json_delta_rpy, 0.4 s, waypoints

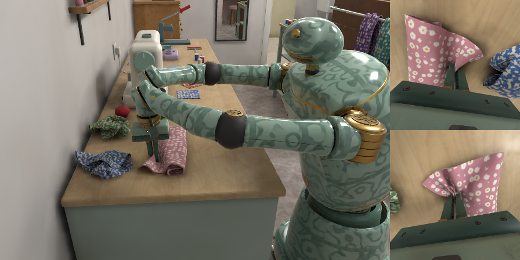R 680 -115 150, -7 0 -100, -100 2 7, 7. L 691 34 147, -7 0 -100, 100 -2 -7, 5. Base. Camera 622 902 686, -6 -89 -46, -100 7 0

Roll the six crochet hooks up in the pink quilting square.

{"right": {"position": {"x": -0.7, "y": -0.7, "z": -5.9}, "rotation": {"roll": 0.2, "pitch": 0.2, "yaw": -0.3}, "grip": 0.05}, "left": {"position": {"x": 0.2, "y": 0.1, "z": -1.8}, "rotation": {"roll": 0.0, "pitch": 0.2, "yaw": -0.4}}, "base": {"forward": -0.1, "left": 0.6, "turn_left": 0.0}}
